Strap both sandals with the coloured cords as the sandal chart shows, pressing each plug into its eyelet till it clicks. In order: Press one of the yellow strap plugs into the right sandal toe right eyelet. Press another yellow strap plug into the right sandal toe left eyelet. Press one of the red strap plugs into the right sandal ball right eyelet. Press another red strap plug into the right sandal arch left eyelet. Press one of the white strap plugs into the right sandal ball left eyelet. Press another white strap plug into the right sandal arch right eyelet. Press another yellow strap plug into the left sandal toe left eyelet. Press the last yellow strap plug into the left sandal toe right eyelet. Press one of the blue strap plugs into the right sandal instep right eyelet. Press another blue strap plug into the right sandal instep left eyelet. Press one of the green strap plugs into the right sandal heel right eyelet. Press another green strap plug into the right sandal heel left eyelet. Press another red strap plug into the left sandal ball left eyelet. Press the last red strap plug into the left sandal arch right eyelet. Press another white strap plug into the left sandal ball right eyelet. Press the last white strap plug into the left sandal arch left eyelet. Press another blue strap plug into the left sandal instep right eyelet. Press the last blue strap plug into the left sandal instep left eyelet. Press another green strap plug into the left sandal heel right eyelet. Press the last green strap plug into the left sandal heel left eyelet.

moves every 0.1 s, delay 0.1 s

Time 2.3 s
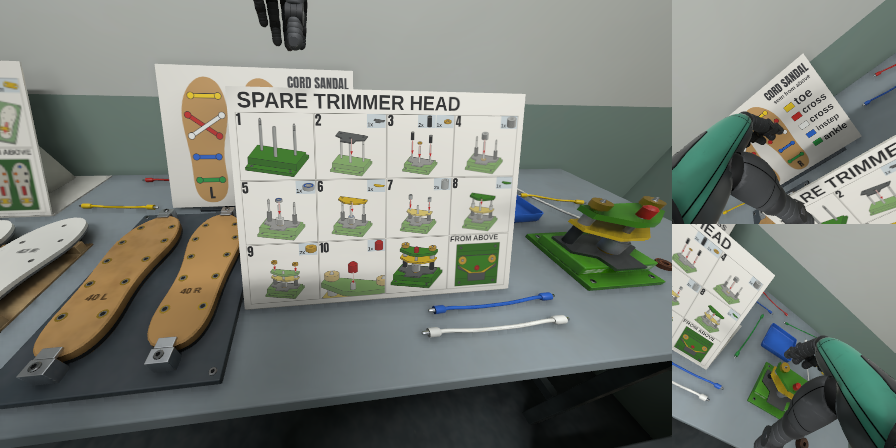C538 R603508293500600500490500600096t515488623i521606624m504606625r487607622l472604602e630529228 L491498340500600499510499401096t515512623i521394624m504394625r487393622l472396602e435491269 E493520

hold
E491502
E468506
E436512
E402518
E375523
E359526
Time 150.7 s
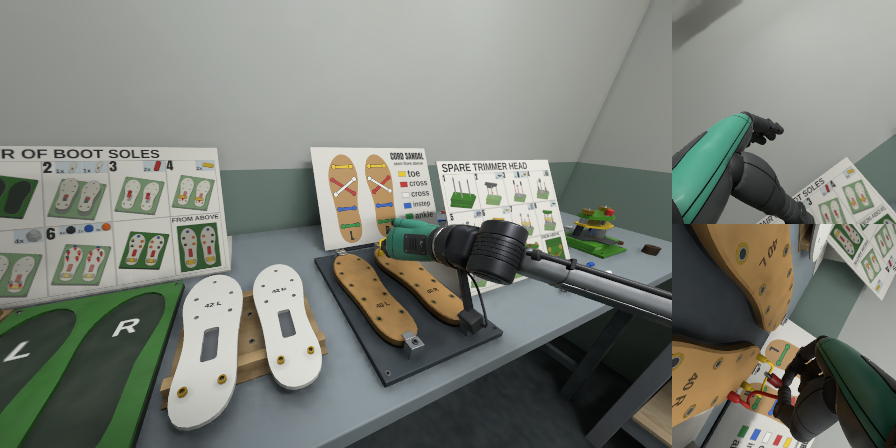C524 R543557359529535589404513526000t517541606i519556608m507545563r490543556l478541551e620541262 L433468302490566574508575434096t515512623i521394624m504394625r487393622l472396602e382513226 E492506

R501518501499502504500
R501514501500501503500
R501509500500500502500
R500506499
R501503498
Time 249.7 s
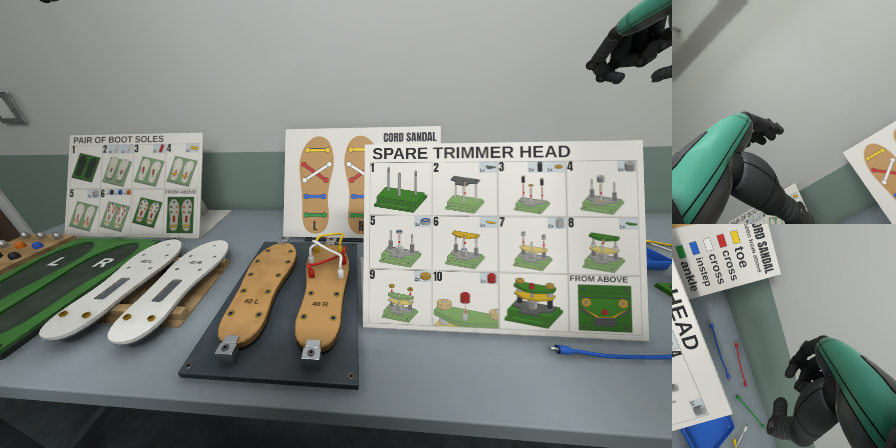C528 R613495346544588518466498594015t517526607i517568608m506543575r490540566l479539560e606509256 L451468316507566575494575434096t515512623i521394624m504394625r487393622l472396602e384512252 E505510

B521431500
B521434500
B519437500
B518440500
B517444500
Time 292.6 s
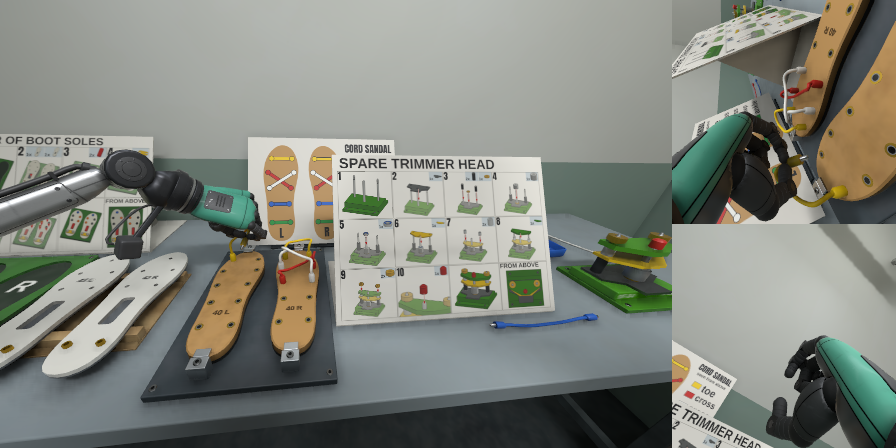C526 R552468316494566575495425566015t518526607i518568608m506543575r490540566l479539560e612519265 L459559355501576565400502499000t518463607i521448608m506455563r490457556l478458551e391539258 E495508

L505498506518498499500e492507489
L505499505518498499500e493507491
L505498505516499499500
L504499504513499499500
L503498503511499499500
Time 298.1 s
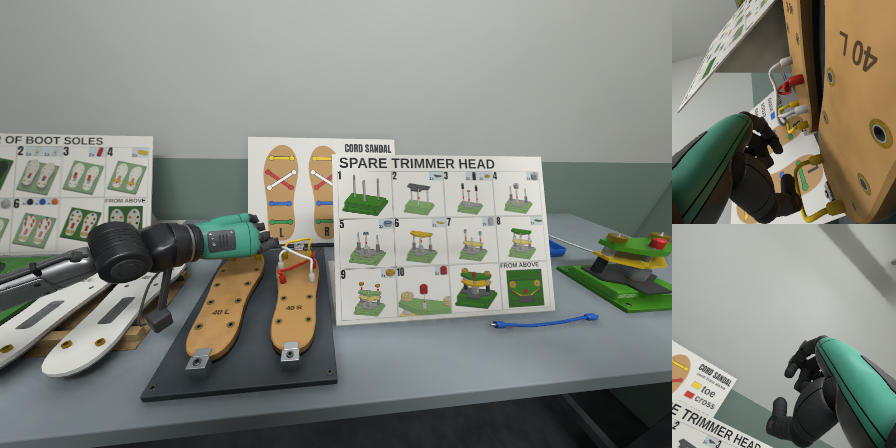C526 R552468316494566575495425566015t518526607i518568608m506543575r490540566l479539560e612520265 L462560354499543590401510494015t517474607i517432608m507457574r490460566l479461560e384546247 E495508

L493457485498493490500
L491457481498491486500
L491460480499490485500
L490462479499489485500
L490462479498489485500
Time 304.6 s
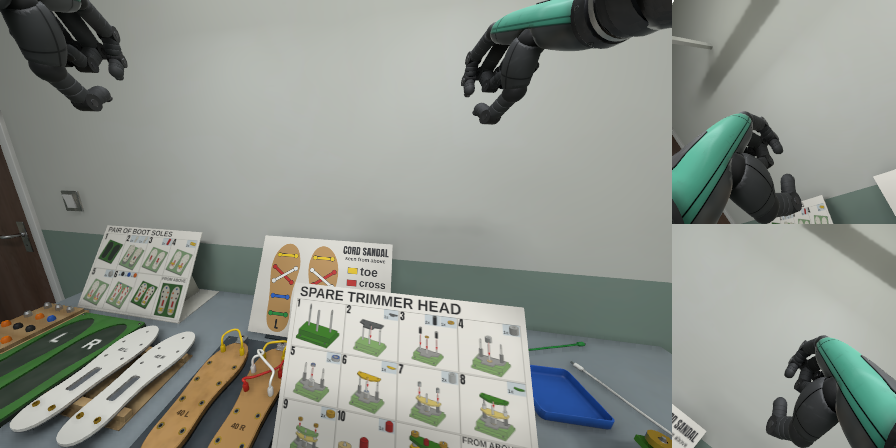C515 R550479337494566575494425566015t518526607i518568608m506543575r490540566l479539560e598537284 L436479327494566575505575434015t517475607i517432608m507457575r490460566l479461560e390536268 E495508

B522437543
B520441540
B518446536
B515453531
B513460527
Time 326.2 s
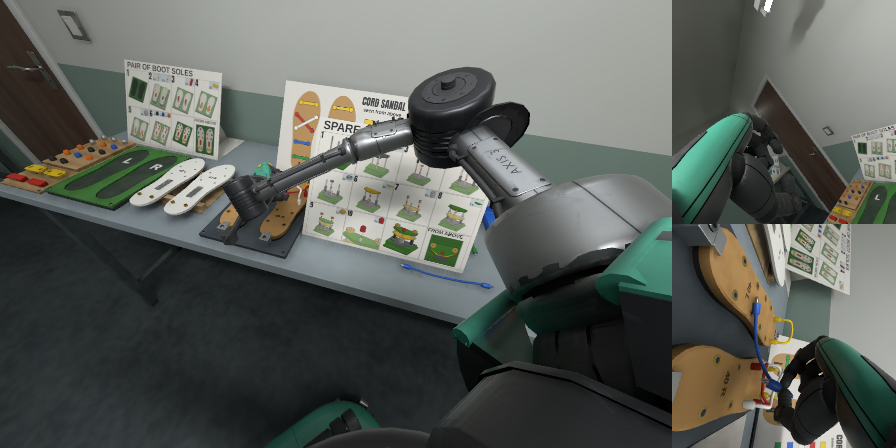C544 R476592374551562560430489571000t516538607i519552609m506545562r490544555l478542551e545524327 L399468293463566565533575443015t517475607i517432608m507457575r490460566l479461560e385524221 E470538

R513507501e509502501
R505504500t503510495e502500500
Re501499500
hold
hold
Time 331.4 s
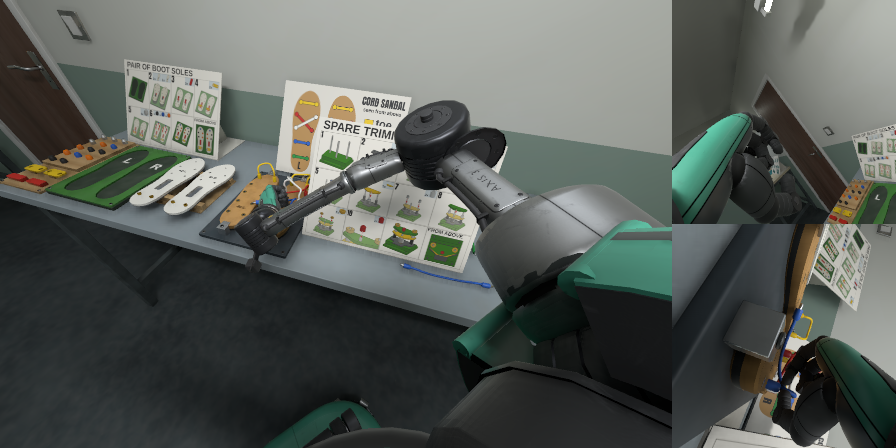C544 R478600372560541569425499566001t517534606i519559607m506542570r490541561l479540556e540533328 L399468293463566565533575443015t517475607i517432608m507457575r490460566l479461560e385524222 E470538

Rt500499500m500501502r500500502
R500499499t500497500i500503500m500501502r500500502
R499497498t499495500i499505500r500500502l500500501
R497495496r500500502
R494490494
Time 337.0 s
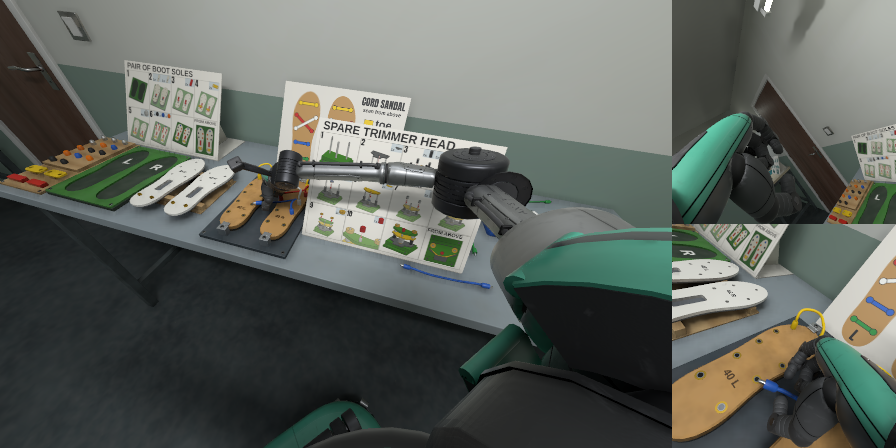C544 R456604379466594501479491597010t517529607i518565608m507543574r490540566l478539560e558547327 L399468293463566565533575443015t517475607i517432608m507457575r490460566l479461560e384525221 E470538

R498507501500494500500t500502499i500497499r499500500
R499506501t501505498i501494498m500500497r500500498l500500498
R500507500t500499500i500499500m500500501r500501500l500500501
R500507500t500499501r500500501l500500501
R500507500r500500502
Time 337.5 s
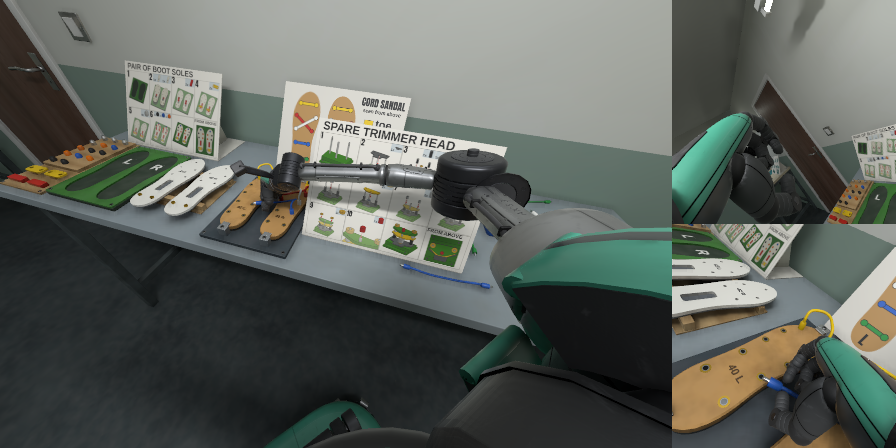C544 R455606379467594499472491596005t518532605i518561607m507543573r490541565l479539558e558548327 L399468293463566565533575443015t517475607i517432608m507457575r490460566l479461560e384525222 E470538

Rt500501500i500497500
R500506501t500505500i501495500
hold
Rt500504500i501495500
Ri500495500
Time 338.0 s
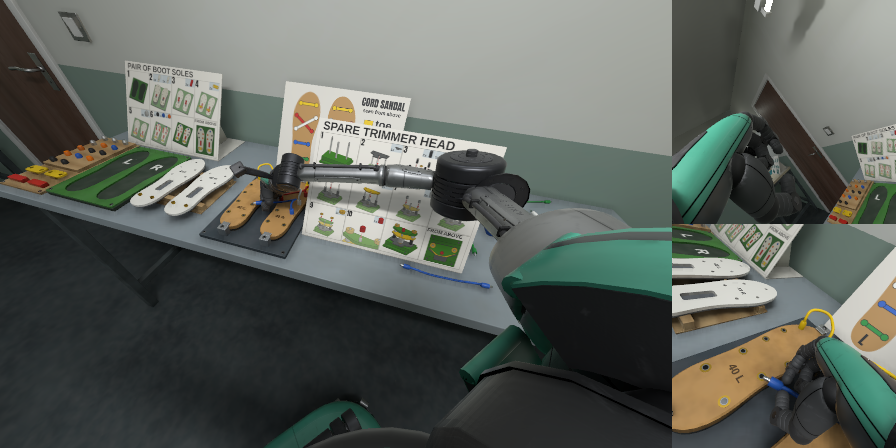C544 R455606379467594500472491596000t518535607i519557608m507543575r490540566l479539559e558548327 L399468293463566565533575443015t517475607i517432608m507457575r490460566l479461560e384525222 E470538

Ri500495500
Rt500501498i500497498m500500499
Rt501510494i502490493m500500497r500500498l500501499
Rt502517490i504484489r500500497l501500497
Rt502519489i504482488m500500497l501501497
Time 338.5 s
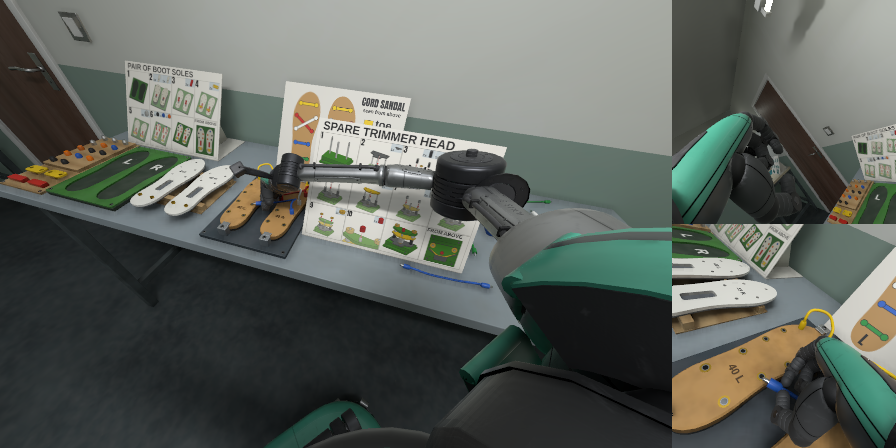C544 R455606379467594500472491596000t518535606i519555608m507543573r490540565l478539558e558548327 L399468293463566565533575443015t517475607i517432608m507457575r490460566l479461560e384525222 E470538

R500505500m500500497r500500497l501501498
R500502499t502517490m500500497r500500497l501501498
R500499498i504484489m500500497l500500498
R501496497m500500497r500500497l500500498
R501493494t503518489i504483488m500500497l500500498
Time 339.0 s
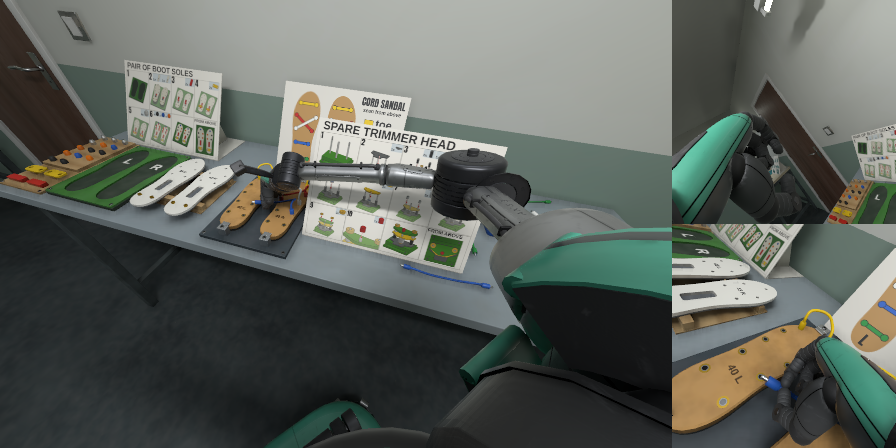C544 R455605379467594499472491596000t517538606i519552608m507543568r490540561l479540554e558547326 L399468293463566565533575443015t517475607i517432608m507457575r490460566l479461560e385524221 E470538

Rm500500497r500501497
R500497497500500501500m500500497l500501498
Rt502515492i503486491m500500497r500501498
Rt502510495i502490494r500501498l500501498
Rt502509495i502491494m500501498l500501499
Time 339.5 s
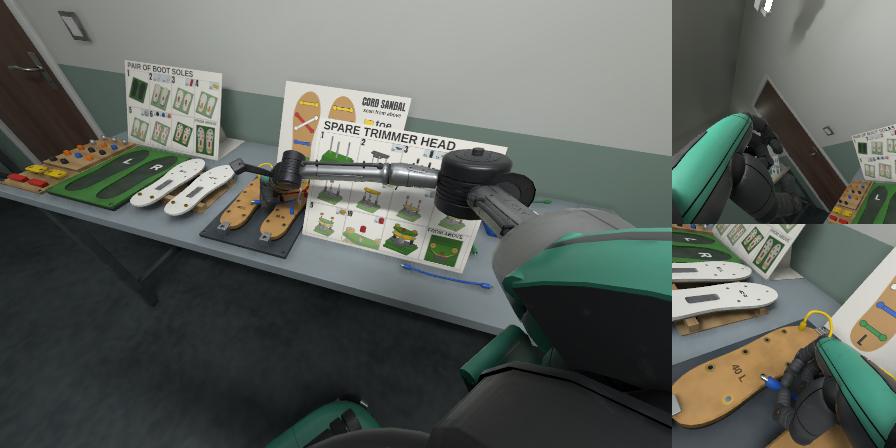C544 R456604377466594499472491596000t517538606i519552608m507544564r490541557l478541552e559547326 L399468293463566565533575443015t517475607i517432608m507457575r490460566l479461560e385524221 E470538

Ri502491494r499501499
R500498500500501500500r499502499
R496495499499504498500m500501500
R493493498499507497500
R494495498t501510495i502490494
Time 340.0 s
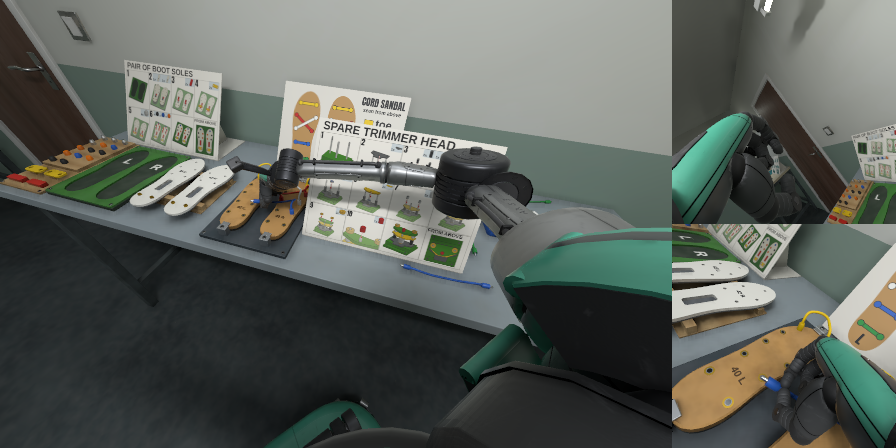C544 R455603377467595499475493597000t517538607i519552608m507545562r490543556l478542551e558547326 L399468293463566565533575443015t517475607i517432608m507457575r490460566l479461560e384524221 E470538

R498498499500502499500i502491494
hold
hold
hold
R499499500500501499500
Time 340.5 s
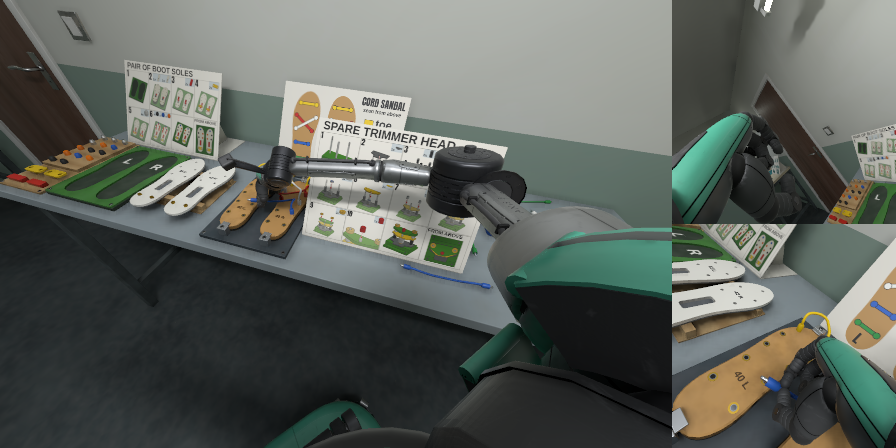C544 R454602377469595500478493597000t517538607i519552608m507545562r490543556l478542551e556546327 L399468293463566565533575443015t517475607i517432608m507457575r490460566l479461560e384524221 E470538

R497498499499503499500
R497498499499503499500
R497498499499503499500
R497498499500503498500
R496498498500503498500
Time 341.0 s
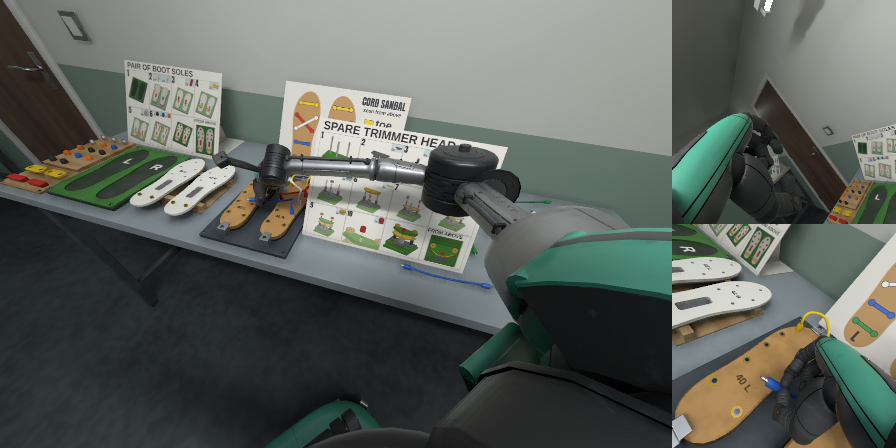C544 R453601377470595500483495598000t517538607i519552608m507545562r490543556l478542551e554546327 L399468293463566565533575443015t517475607i517432608m507457575r490460566l479461560e385524221 E470538

R497498498500503498500
R497498499499503499500e493495501
R497498499499503499500
R497498499499503499500
R497499498500504498500
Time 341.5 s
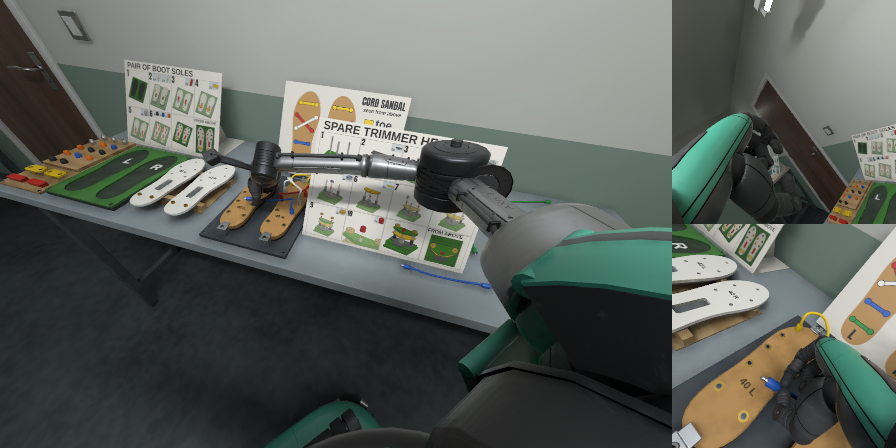C544 R451600376473596500488496599000t517538607i519552608m507545562r490543556l478542551e550545327 L399468293463566565533575443015t517475607i517432608m507457575r490460566l479461560e385524221 E470538

R496499498500504498500
R496500498499504498500
R496500498499504498500
R496500497499504498500
R497500498500504499500
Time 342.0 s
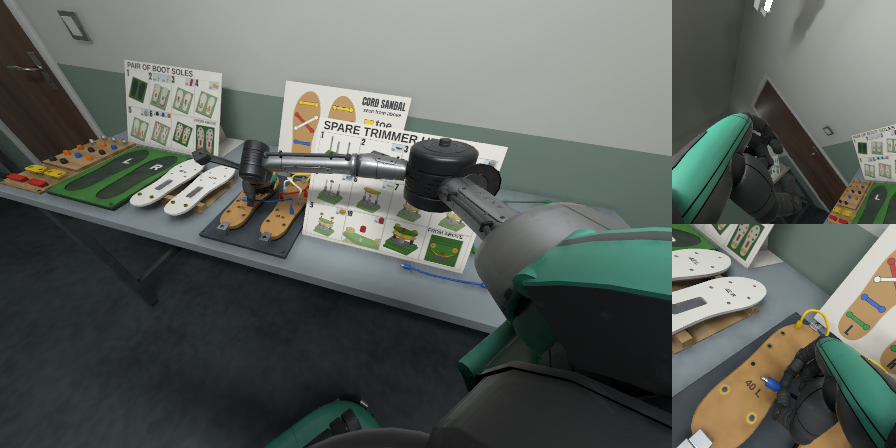C544 R449600375476597501495498600000t517538607i519552608m507545562r490543556l478542551e545544327 L399468293463566565533575443015t517475607i517432608m507457575r490460566l479461560e385524221 E470538

R496500498500504499500
R496500498499504498500
R497501498499503498500
R497501499500502499500
R498502499500502499500
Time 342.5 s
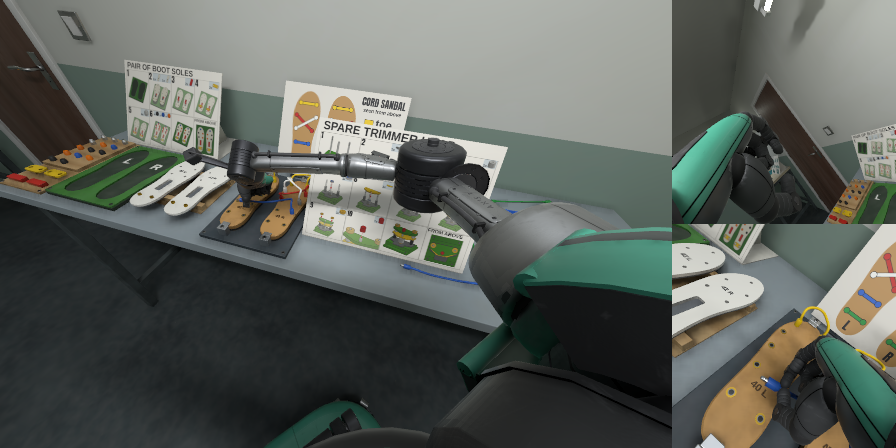C544 R448601374479598501501499600000t517538607i519552608m507545562r490543556l478542551e541544327 L399468293463566565533575443015t517475607i517432608m507457575r490460566l479461560e385524221 E470538

R498502498499503499500
R498502498499503499500
R498502499500502499500
R498502499500502499500
R498502498500502499500
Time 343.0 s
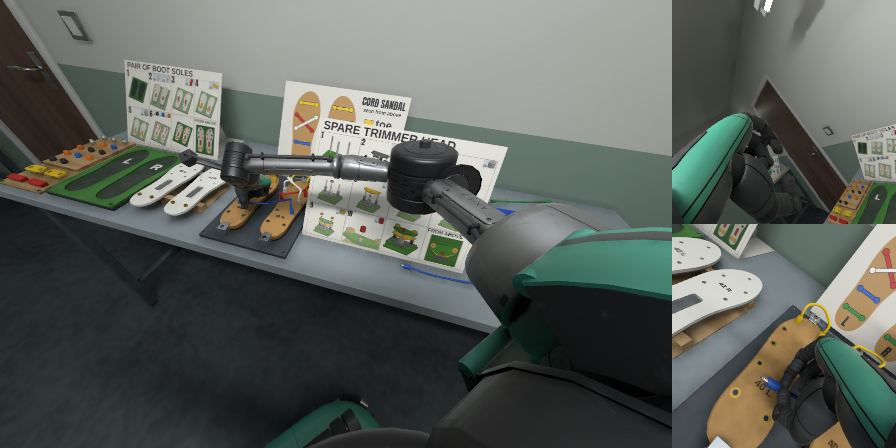C544 R446602374481598502506499600000t517538607i519552608m507545562r490543556l478542551e537545326 L399468293463566565533575443015t517475607i517432608m507457575r490460566l479461560e385524221 E470538

R497502498500502499500
R498502499500502499500
R498503499499502499500
R499505499499502499500
R499506499
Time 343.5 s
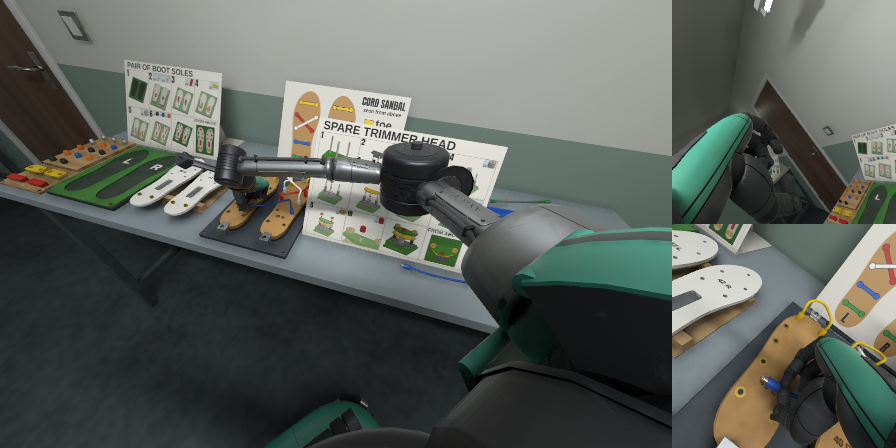C544 R445604373482598501509500600000t517538607i519552608m507545562r490543556l478542551e535545325 L399468293463566565533575443015t517475607i517432608m507457575r490460566l479461560e385524221 E470538

R499505499500501500500
hold
hold
hold
Rt502509495i502492495m500500501r500500501
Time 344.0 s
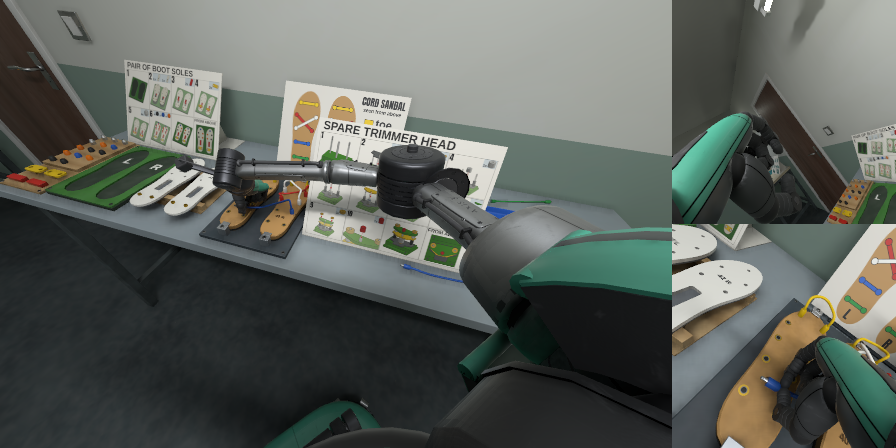C544 R445605373482598501510500599000t517538607i519552608m507545562r490543556l478542551e534546325 L399468293463566565533575443015t517475607i517432608m507457575r490460566l479461560e385524221 E470538

Rt501503497i500498497m500499505l500500502
Rt500497499i499506499m499499508r500499505l501497505
Rt500494500i498509499m499499511r500498506l501497507
Ri498510500m500499507l501498506
Ri499506501
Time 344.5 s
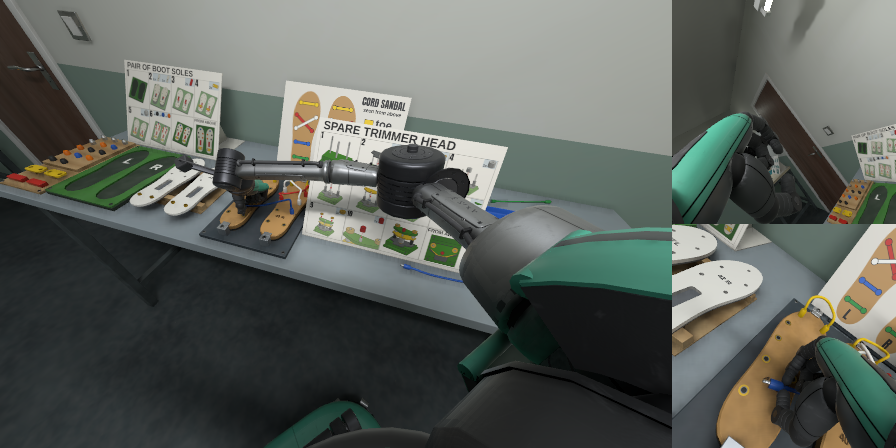C544 R445605373482598501510500599004t517533606i518560607m506544573r490541562l478539557e534546325 L399468293463566565533575443015t517475607i517432608m507457575r490460566l479461560e385524221 E470538

Rt500499500i499502500m500500501r500500502
Rr500500502l500500502
Rt500494501i500505500r500500502
Rt499494500i499505500r500500502
Rt500495500
Rr500499501l501500500
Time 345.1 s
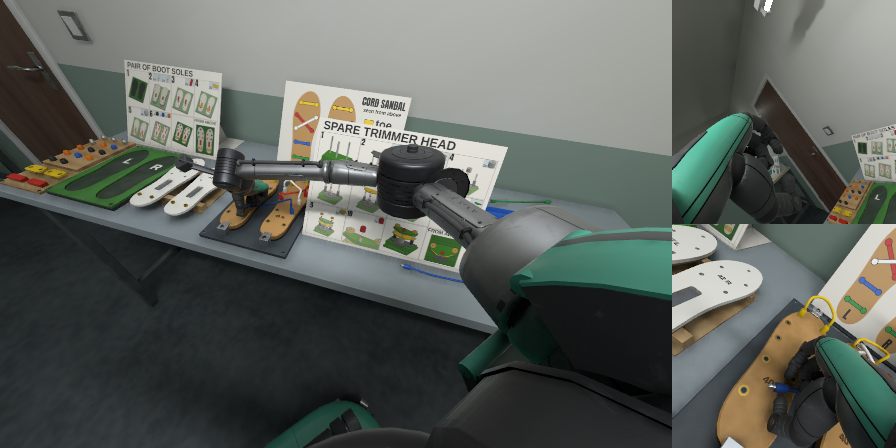C544 R445605373482598501510500599014t517527607i517567608m506544574r490541565l478539560e534546325 L399468293463566565533575443015t517475607i517432608m507457575r490460566l479461560e385524221 E470538

R500497500
R500493500r500499501
R500485500
R501475499
R501469500e502484503
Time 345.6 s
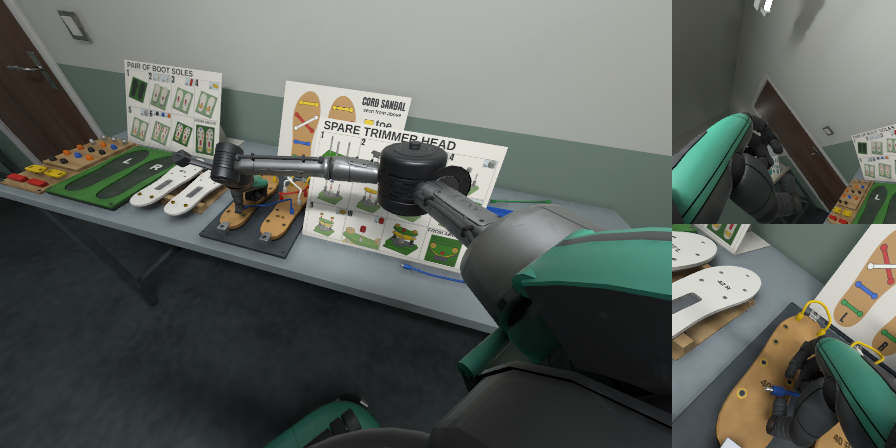C544 R445601373482598502510500599015t517526607i517568608m506544574r490540566l479539560e534545325 L399468293463566565533575443015t517475607i517432608m507457575r490460566l479461560e385524221 E470538

R500470500
R500478500
R500488500
R500496500
hold
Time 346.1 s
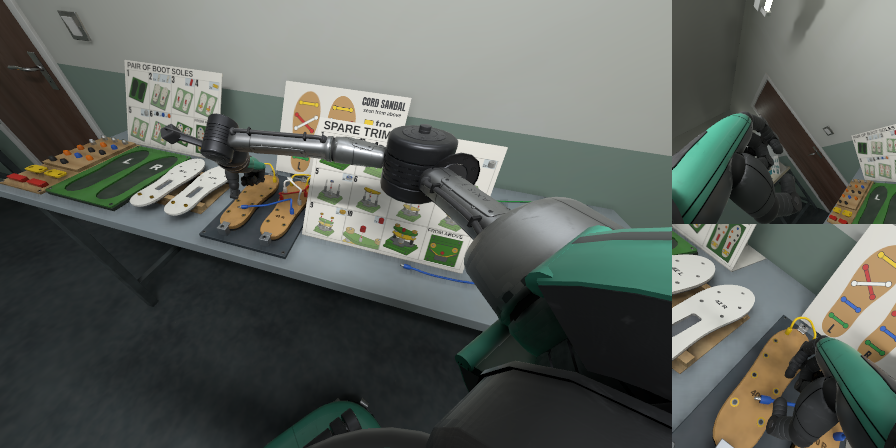C544 R445590373482598502510500599015t517526607i517568608m506544574r490540566l479539560e535540326 L399468293463566565533575443015t517475607i517432608m507457575r490460566l479461560e385524221 E470538

hold
hold
R504504501500496501500
R508509502500491502500
R512514503500486504500
R513516503500484505500
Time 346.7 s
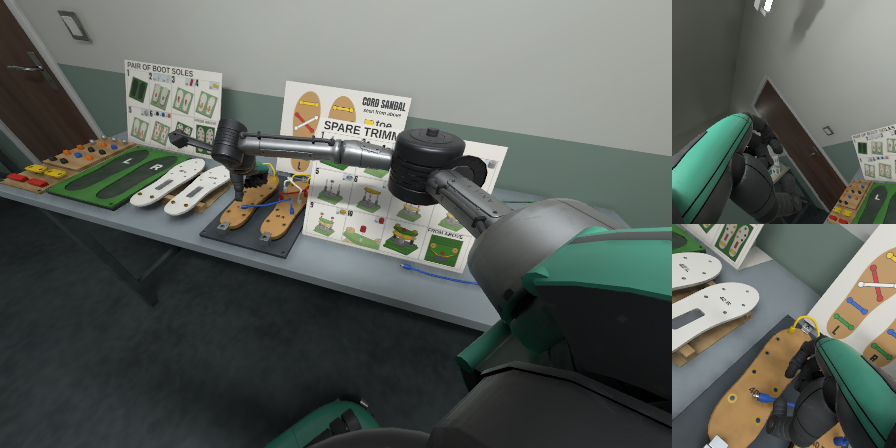C544 R447593373481598500502500600015t517526607i517568608m506544574r490540566l479539560e538541327 L399468293463566565533575443015t517475607i517432608m507457575r490460566l479461560e385524221 E470538

R512514502500486504500
R508509501500490503500
R504505500
R502502500500498501500
hold
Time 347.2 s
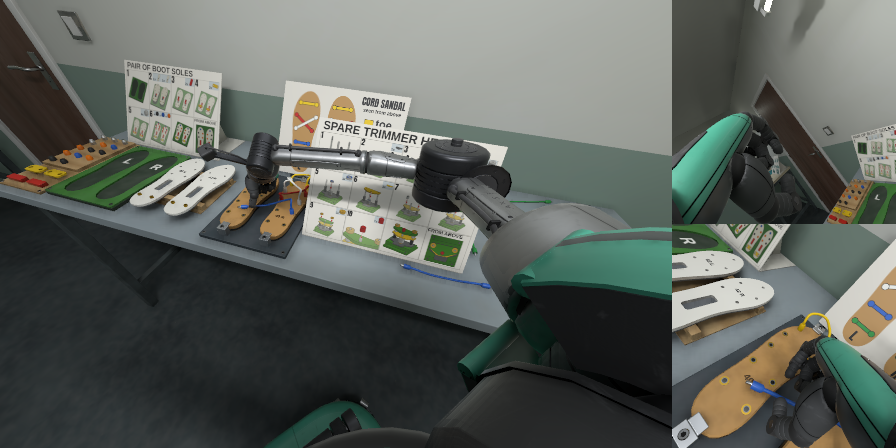C544 R451598374476597496484500599015t517526607i517568608m506544574r490540566l479539560e549544327 L399468293463566565533575443015t517475607i517432608m507457575r490460566l479461560e385524221 E470538

hold
R496506500500501500500t500503500i500497500
R493513499500502500500t500502499i500498499
R491517498499502500500t500508497i501493497m500500498r500500498l500500498e488504499
R492515499500502500500t500503500i500497500m500500501r501500500l500500499
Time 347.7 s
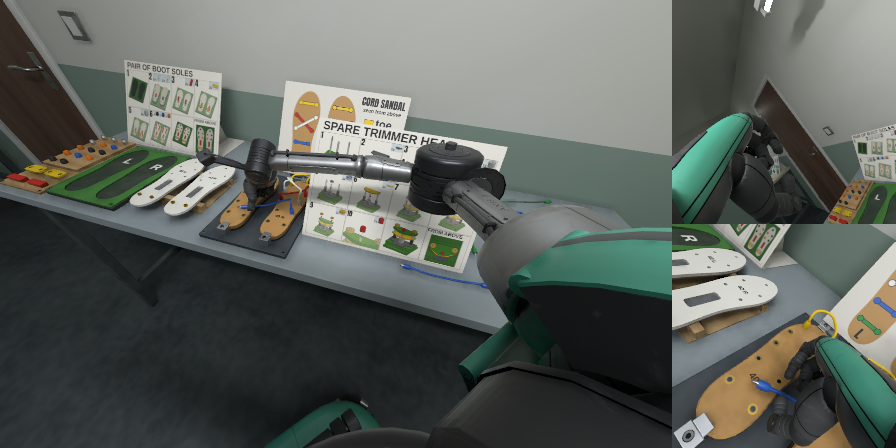C544 R449602374475597496485500599012t517528606i517566607m506543574r490540566l479539560e548546327 L399468293463566565533575443015t517475607i517432608m507457575r490460566l479461560e385524221 E470538

R494508499t500503499i500496499m500500499r500500499l500500499
R498503499t500497502i500500502m500500501r500500501l500500501
Rt500499500i500498500
Rt501505498i501494498m500500498r500501498l500500498
Rt500501500i500501500m500500501r500500501l501500500
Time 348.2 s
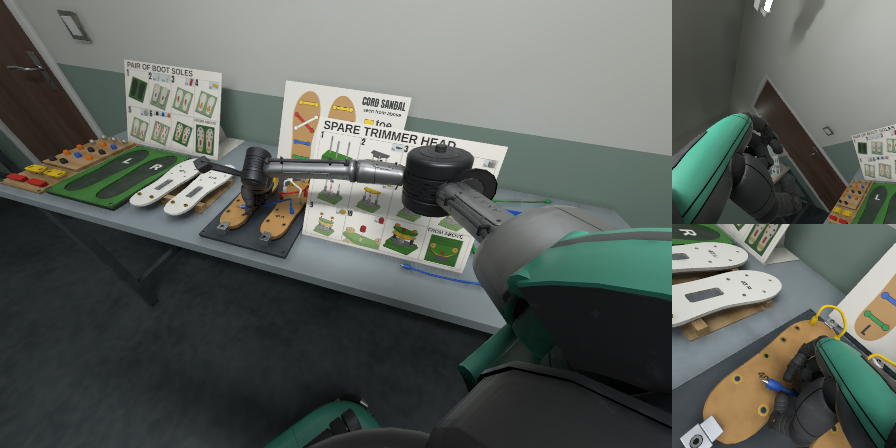C544 R447605373475597497486500599007t517530606i518562607m506543574r490540566l478539560e545547327 L399468293463566565533575443015t517475607i517432608m507457575r490460566l479461560e385524221 E470538

R500501500r500500501
R500502500i499504502l500500501
R501502500
R501502500
R500502500
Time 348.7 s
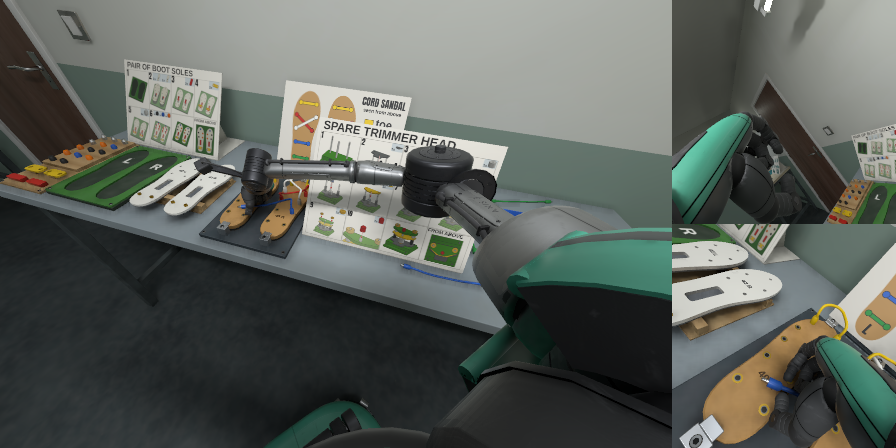C544 R447605373475597497486500599007t518531606i518563608m506543575r490540566l478539559e545547327 L399468293463566565533575443015t517475607i517432608m507457575r490460566l479461560e385524221 E470538

R500502500
R500502499
R500503499
R500500500
hold
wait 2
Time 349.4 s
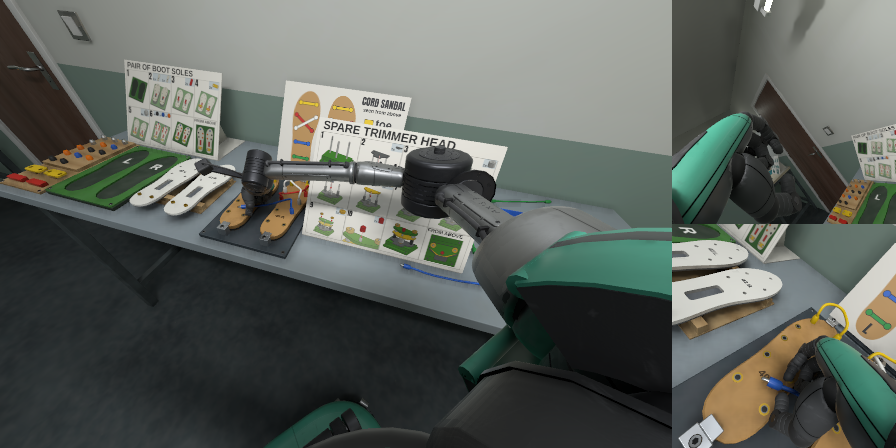C544 R447606373475597497486500599007t518531606i518563608m506543575r490540566l478539559e545547327 L399468293463566565533575443015t517475607i517432608m507457575r490460566l479461560e385524221 E470538

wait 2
R500500499
R500500499500500501500t500502500i500497500
Rt500505500i501495500
hold
Ri501495500
Ri500495500
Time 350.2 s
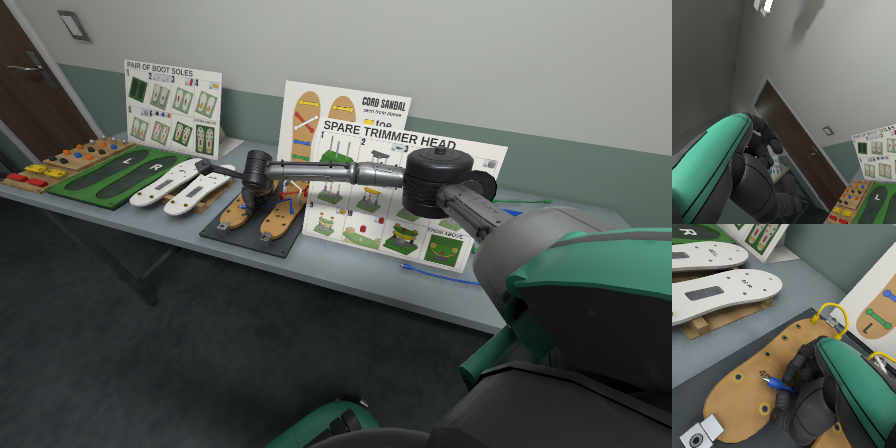C544 R447606373475597497486500599001t518535606i519559608m506543575r490540566l478539559e545547327 L399468293463566565533575443015t517475607i517432608m507457575r490460566l479461560e385524221 E470538

Ri500495500
Rt500502500i500495500
Rt500501499i500497498m500500499r500500499
Rt501509495i502490494m500500497r500500497l501500498
Rt502516490i503485489
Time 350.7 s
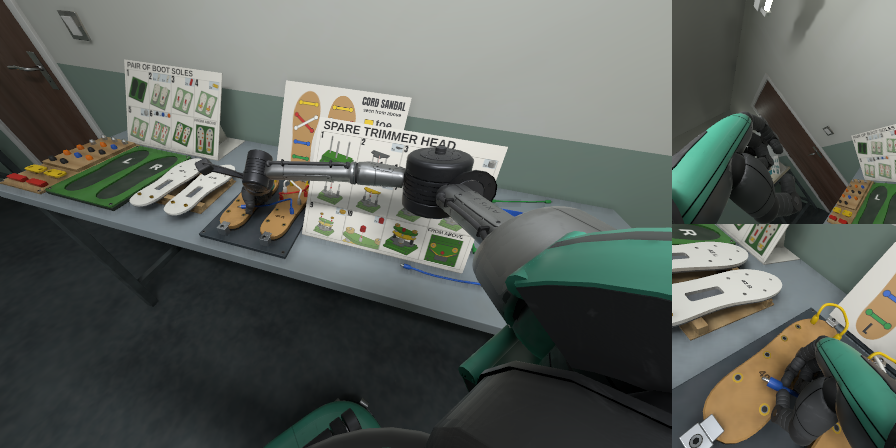C544 R447606373474597497486500599000t518536607i519555608m506543574r490540566l478539559e545547327 L399468293463566565533575443015t517475607i517432608m507457575r490460566l479461560e385524221 E470538

Rt501511494i502489493m500500497r500500497l501501497
R500497500t500507496i501493496m500500497r500500497
R500494499m500500497r500500497l501500498
R501490497m500500497r500500497l500500498
R501490495m500500497r500500497l500500498
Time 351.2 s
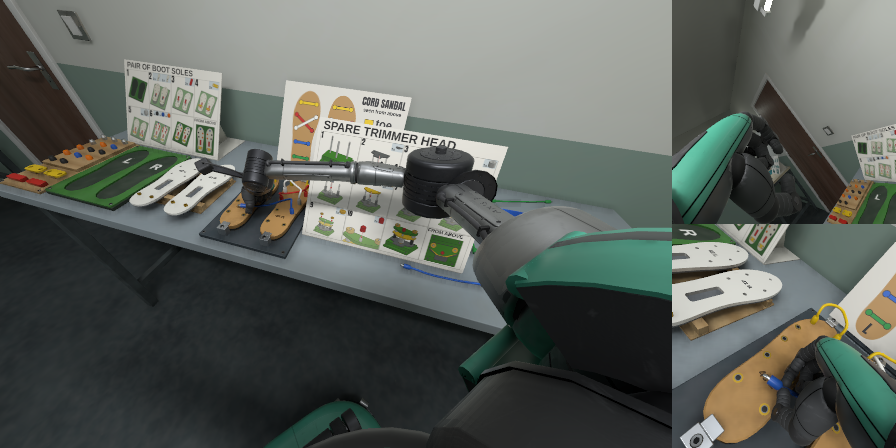C544 R447605373475597497486500599000t518537605i519553607m506543569r490540562l479540556e545547327 L399468293463566565533575443015t517475607i517432608m507457575r490460566l479461560e385524221 E470538

R501493496m500500497l500500498
Rm500500497r500501497l500501498
R500499500m500500497l500501498
Rm500501498
R500497500m500501498r499501499l500501499
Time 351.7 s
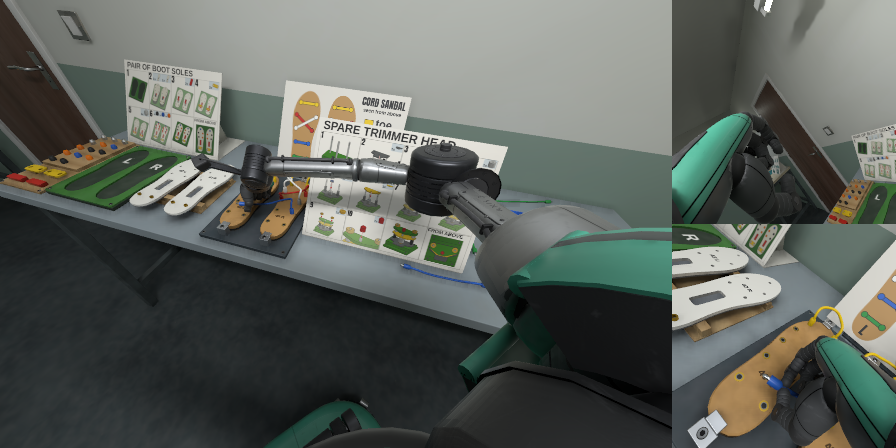C544 R447603372475597497486500599000t518537605i519553607m507543565r490541558l479541552e546546327 L399468293463566565533575443015t517475607i517432608m507457575r490460566l479461560e385524221 E470538

R501487500500500498500m500501499l500501499
R502477500501499495500m500501499r500501499
R504477500503496490500t501509496i502492496r500501499
R506485500505494486500t501508496r500502499
R507492501506494484500i501492496
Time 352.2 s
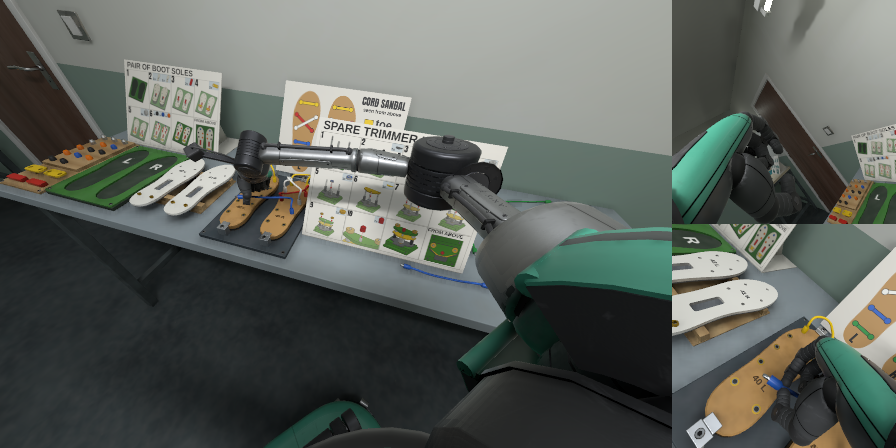C544 R449596372482598498484499599000t518537606i520553607m507545563r490542556l478542551e545543327 L399468293463566565533575443015t517475607i517432608m507457575r490460566l479461560e385524221 E470538

R506494501506494483500e485487500
R507496501505494483500e486487499
R507496501505494483500
R507496500506494483500
R507497499506494483500
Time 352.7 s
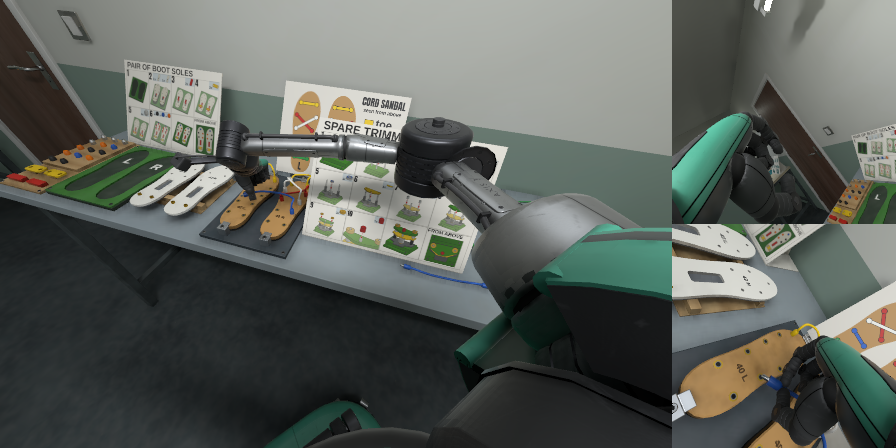C544 R453593373511599507473496596000t518537606i520553608m507545563r490543556l478542551e539537327 L399468293463566565533575443015t517475607i517432608m507457575r490460566l479461560e385524221 E470538

R507496501506494484500
R507497501506494484500
R507497500506494483500
R507497500506494483500
R508497500505494483500
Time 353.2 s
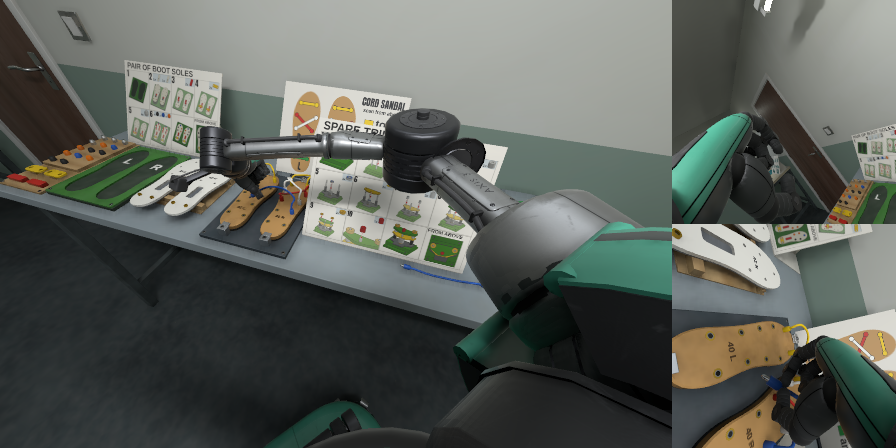C544 R458591374538590520461496592000t518537606i520553608m507545563r490543556l478542551e533534326 L399468293463566565533575443015t517475607i517432608m507457575r490460566l479461560e385525221 E470538

R508497500505494484500e491494498
R508498500506494484500e491494498
R508498500506494483500e491494497
R508498500506494483500
R508497501506494484500
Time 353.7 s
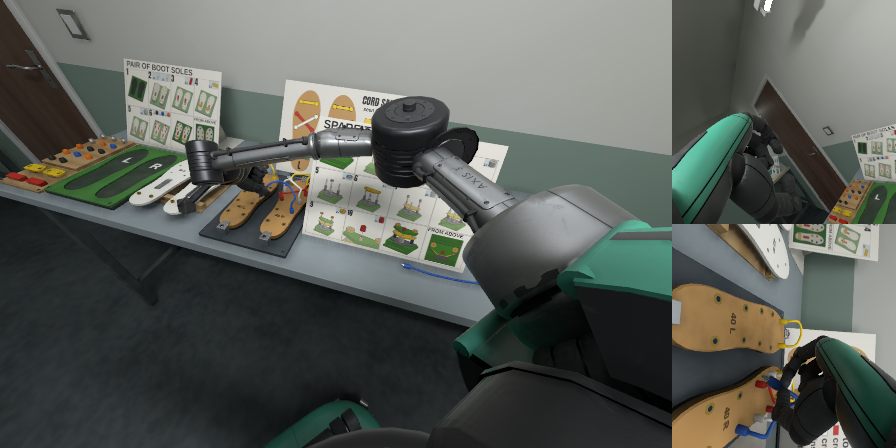C544 R463589374560573533451501587000t518537606i520553608m507545563r490543556l478542551e529531325 L399468293463566565533575443015t517475607i517432608m507457575r490460566l479461560e385524221 E470538

R509498500505494484500
R509498500505494484500
R508499500505495484500
R507499500505495486500
R506498500504496489500
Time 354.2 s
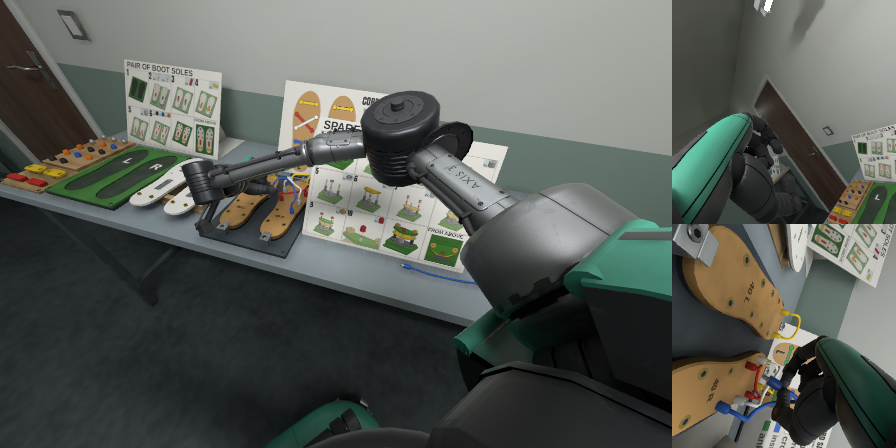C544 R468587375574549546443508582000t518537606i520553608m507545563r490543556l478542551e526530324 L399468293463566565533575443015t517475607i517432608m507457575r490460566l479461560e385524221 E470538

R505499500503497492500
R503499500502499495500
hold
hold
R500500500
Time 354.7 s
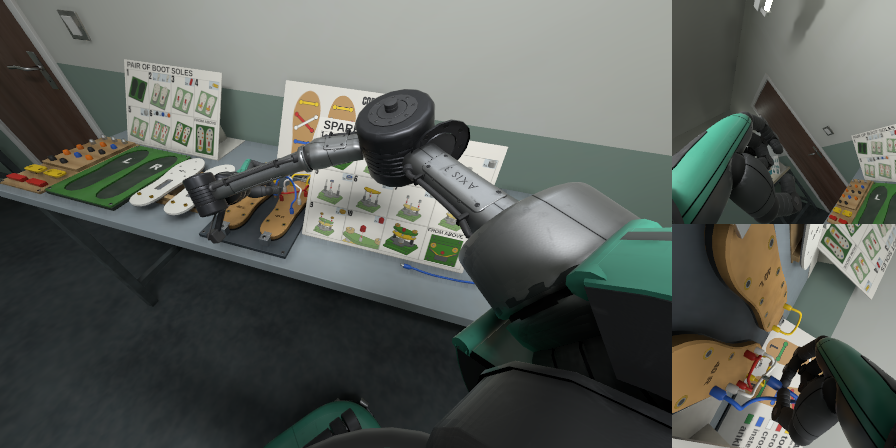C544 R470586375577537552441512580000t518537606i520553608m507545563r490543556l478542551e525530323 L399468293463566565533575443015t517475607i517432608m507457575r490460566l479461560e385524221 E470538

R500501500
R500506500
R500511500501500501500
R501517500502500502500e495508499
R501520501502501502500e494509498
R500518501502501501500
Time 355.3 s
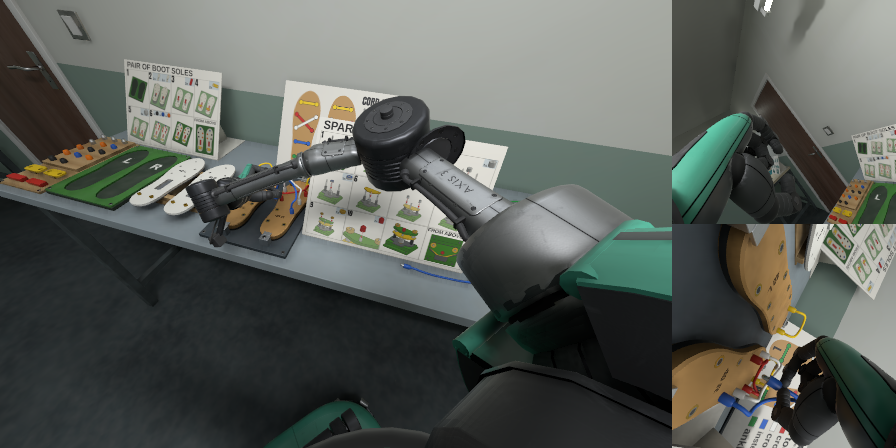C544 R470591375577538552441510580000t518537606i520553608m507545563r490543556l478542551e524532323 L399468293463566565533575443015t517475607i517432608m507457575r490460566l479461560e385524221 E470538

R500513501
R500509500501500501500
R501506500
R500503498
R499502498
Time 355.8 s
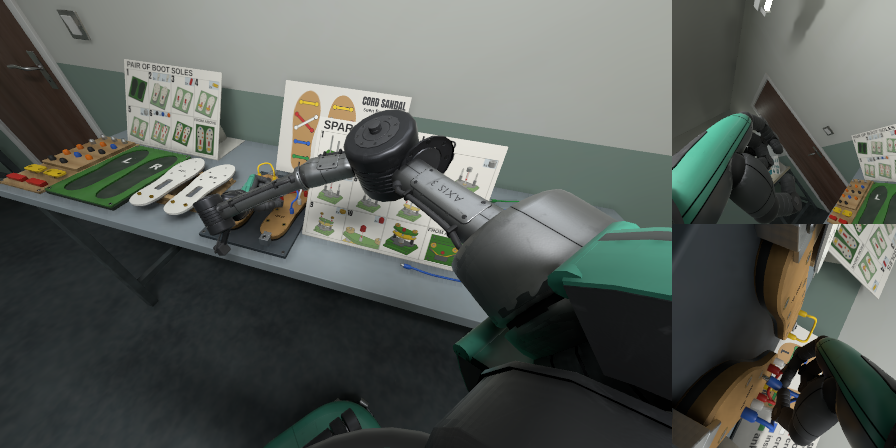C544 R470597376577538552442507581000t518537606i520553608m507545563r490543556l478542551e522536322 L399468293463566565533575443015t517475607i517432608m507457575r490460566l479461560e385524221 E470538

R499502497
R499502497
R498502497t501510495i501490494
R496502497t501512494i501488493
R496503497t502514492i502487491
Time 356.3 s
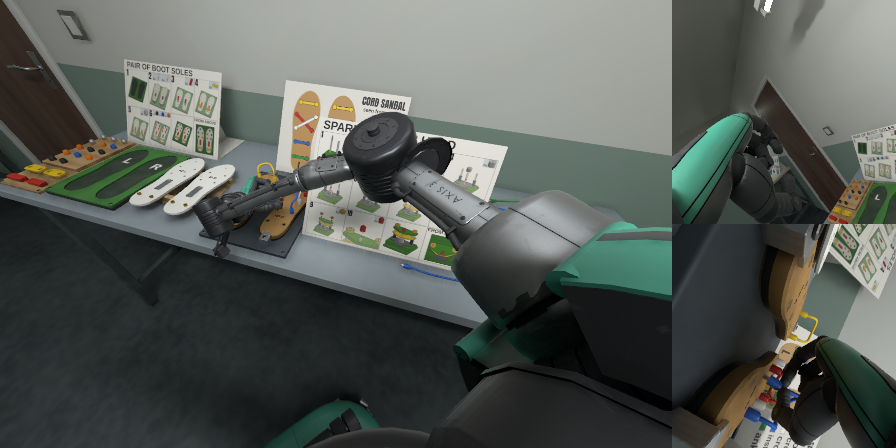C544 R470598375577538552442507581000t518537606i520553608m507545563r490543556l478542551e521537322 L399468293463566565533575443015t517475607i517432608m507457575r490460566l479461560e385524221 E470538

R496503497t502516491i503485490
Rt502518489i503483488
Rt503519488i504482487
hold
hold
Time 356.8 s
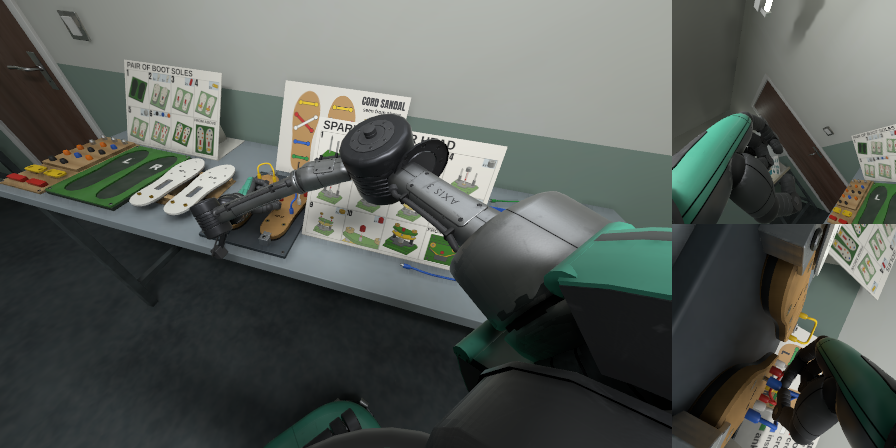C544 R469598374577537552442507581000t517538607i519553608m507545563r490543556l478542551e520537322 L399468293463566565533575443015t517475607i517432608m507457575r490460566l479461560e384524222 E470538

R497505499
R497507499
R497508499
R497509498
R498511498
